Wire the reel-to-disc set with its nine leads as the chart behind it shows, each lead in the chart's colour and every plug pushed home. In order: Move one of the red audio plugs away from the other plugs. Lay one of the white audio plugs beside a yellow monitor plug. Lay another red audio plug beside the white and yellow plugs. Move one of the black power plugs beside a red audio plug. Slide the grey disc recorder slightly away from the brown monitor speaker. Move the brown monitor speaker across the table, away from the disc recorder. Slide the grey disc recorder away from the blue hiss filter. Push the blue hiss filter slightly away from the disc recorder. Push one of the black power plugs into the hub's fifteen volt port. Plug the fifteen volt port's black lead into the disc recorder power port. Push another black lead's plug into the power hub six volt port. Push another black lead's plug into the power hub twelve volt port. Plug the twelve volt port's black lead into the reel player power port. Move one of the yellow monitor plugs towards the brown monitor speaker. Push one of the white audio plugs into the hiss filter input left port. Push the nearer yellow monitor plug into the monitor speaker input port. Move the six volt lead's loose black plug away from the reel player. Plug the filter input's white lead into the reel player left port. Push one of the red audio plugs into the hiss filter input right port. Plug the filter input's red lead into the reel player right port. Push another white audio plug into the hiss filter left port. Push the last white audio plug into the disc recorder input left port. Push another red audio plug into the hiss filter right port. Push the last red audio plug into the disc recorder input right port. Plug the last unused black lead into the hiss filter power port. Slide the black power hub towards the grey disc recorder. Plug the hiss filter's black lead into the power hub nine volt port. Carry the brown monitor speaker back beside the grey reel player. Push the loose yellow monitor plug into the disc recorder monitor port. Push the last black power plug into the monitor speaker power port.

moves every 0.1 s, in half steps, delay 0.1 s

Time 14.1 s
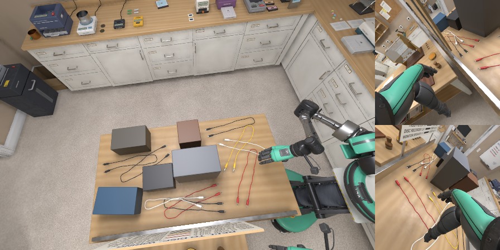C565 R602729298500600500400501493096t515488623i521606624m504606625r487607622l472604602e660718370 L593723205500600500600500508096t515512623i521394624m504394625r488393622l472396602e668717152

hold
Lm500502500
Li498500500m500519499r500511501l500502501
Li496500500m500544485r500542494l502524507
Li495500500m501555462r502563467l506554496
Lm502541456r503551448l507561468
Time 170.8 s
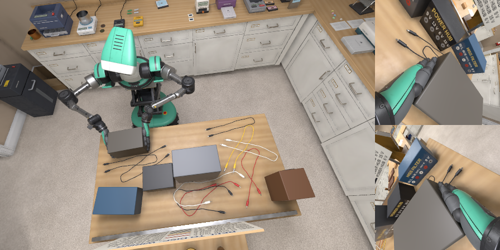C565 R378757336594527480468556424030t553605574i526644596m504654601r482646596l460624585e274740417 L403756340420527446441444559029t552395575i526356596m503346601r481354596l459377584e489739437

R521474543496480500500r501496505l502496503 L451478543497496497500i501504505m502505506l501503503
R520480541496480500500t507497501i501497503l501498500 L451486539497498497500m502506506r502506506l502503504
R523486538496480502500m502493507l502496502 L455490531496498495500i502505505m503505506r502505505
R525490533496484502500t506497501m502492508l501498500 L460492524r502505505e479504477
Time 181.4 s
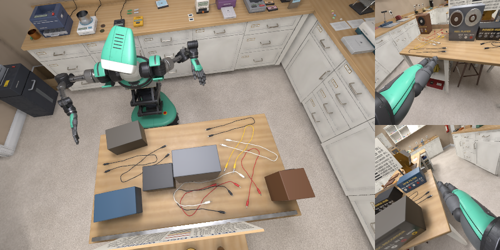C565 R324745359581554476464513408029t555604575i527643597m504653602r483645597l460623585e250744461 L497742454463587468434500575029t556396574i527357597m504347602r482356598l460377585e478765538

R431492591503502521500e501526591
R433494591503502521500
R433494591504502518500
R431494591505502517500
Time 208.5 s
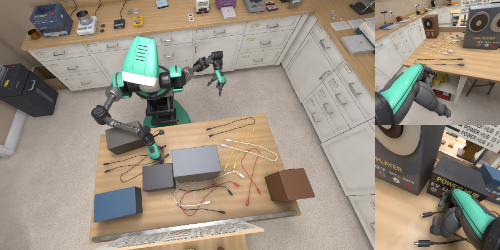C565 R448771319530595506512502401018t517524606i517569608m506544574r490540566l478539560e351731374 L536742428463587468434500575071t515512623i515396624m506456574r490460567l479461560e518766511

R504510505
R504510505
R504510505
R506510504
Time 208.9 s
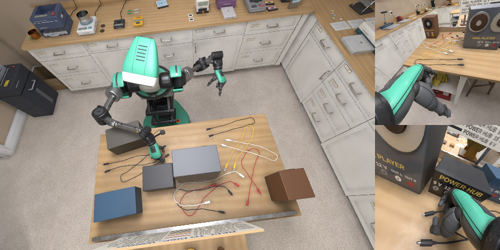C565 R449773320530595506513502401018t517524606i517569608m506544574r490540566l478539560e351732374 L536742428463587468434500575071t515512623i515396624m506456574r490460567l479461560e518766511

R505510502
R503510503
R503510503
R503510503
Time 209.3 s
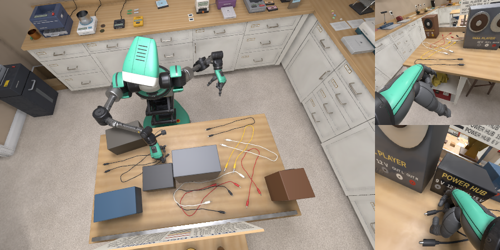C565 R450775321530595506513502401018t517524606i517569608m506544574r490540566l478539560e352733374 L536742427463587468434500575071t515512623i515396624m506456574r490460567l479461560e518766511

R503510501
R500510500
R500510500
R500510500
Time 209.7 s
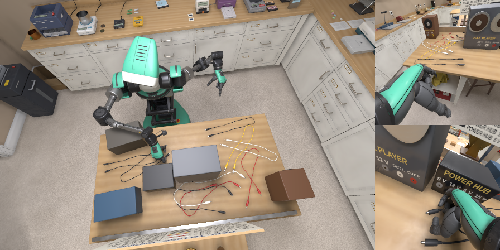C565 R450778321530595506513502401018t517524606i517569608m506544574r490540566l478539560e352734373 L536742428463587468434500575071t515512623i515396624m506456574r490460567l479461560e518766511

R503510501
R503510501
R501510502
R500510500
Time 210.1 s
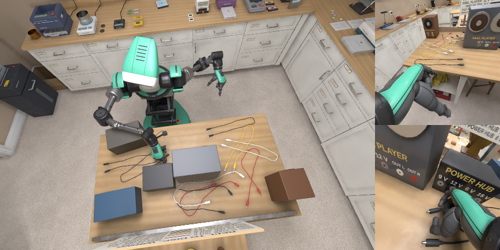C565 R451780321530595506513502401018t517524606i517569608m506544574r490540566l478539560e352735373 L536742428463587468434500575071t515512623i515396624m506456574r490460567l479461560e518766511

R500510500
R500512500
R500500500
hold
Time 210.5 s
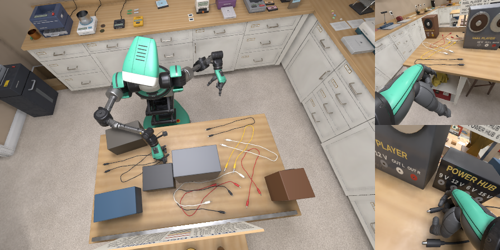C565 R451781321531595506513502401017t517524606i517569607m506544574r490540566l478539560e352736373 L536742428463587468434500575071t515512623i515396624m506456574r490460567l479461560e518766511

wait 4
Ri499501501
hold
hold
R500500500
Ri499502501
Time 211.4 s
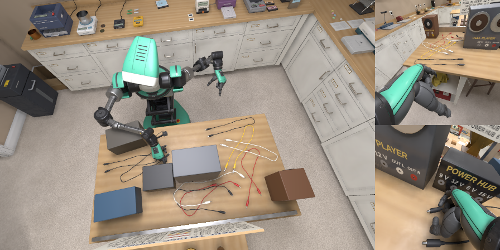C565 R451781321530595506513502401018t517524606i517569608m506544574r490540566l478539560e352736373 L536742428463587468434500575071t515512623i515396624m506456574r490460567l479461560e518766511

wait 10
R500500500t501505500i501495500
hold
Ri501495500
Rt500502500i500495500
Ri500495500
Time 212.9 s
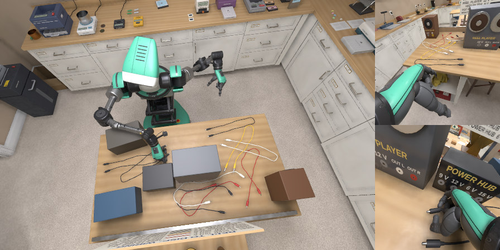C565 R451781321530595506513502401011t518529606i518565608m506544574r490540566l478539560e352736373 L536742427463587468434500575071t515512623i515396624m506456574r490460567l479461560e518766511

Rt500502500i501495500
Rt500503500i501495500
R500498500t500504500i501495500
Rt500504500i500497500
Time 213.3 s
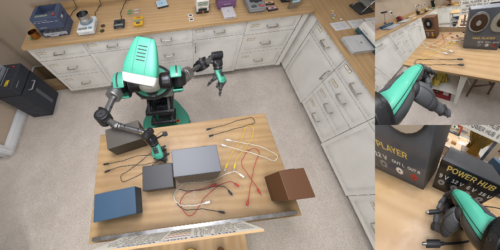C565 R451781321530595506513502401005t517531607i519558608m506544574r490540566l478539560e352736373 L536742428463587468434500575071t515512623i515396624m506456574r490460567l479461560e518766511

Rt501507496i501493496m500500499r500500499l501500499
Rt502516490i503485489m500500497r500500497l501500497
Rt503523485i505479483
Ri505480485m500500497r500500497l501500497
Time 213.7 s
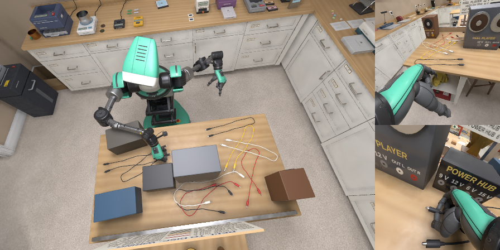C565 R451781321530595506513502401000t518534605i519556606m506544572r490540564l479539558e352736373 L536742428463587468434500575071t515512623i515396624m506456574r490460567l479461560e518766511

Rt502523486i505478485m500500497r500500497l501500497
Rt502522486m500500497r500500497
Rm500500497r500500497l500500498
Rt502522485m500500497r500500497l500500498
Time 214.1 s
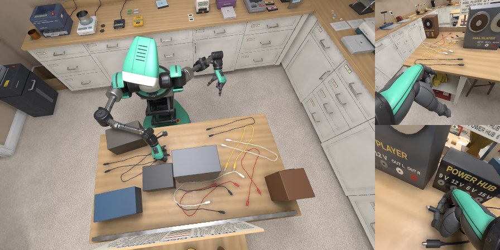C565 R451781321530595506513502401000t519535606i519556607m506544568r490540561l479539555e352736373 L536742428463587468434500575071t515512623i515396624m506456574r490460567l479461560e518766511

hold
R500496500i505478483m500500497r500501497l500501498
R500488500
R498474501500502500500
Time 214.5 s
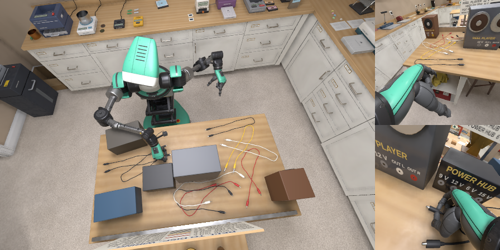C565 R451780321530595506513502401000t519536606i519556608m507544565r490540558l479540552e352736373 L536742427463587468434500575071t515512623i515396624m506456574r490460567l479461560e518766511

R493462503504506498500m500501498r499501499l500501499
R486454502507514497500
R478454501512524497500
R474456500515530495500r500502499l500501499
